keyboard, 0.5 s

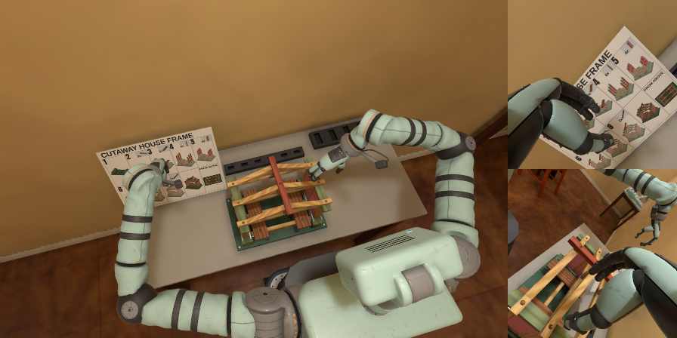R 196 779 343, 3 100 -2, -96 2 -28, 61, tips 13 2 104, 18 77 105, 4 76 105. L -292 842 363, 1 100 -5, 21 -5 -98, 31, tips 13 -17 104, 18 -62 105, 3 -61 105. Base. Camera 1175, -2 91 42, 100 2 0

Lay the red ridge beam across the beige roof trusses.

R> d51 f2 w2
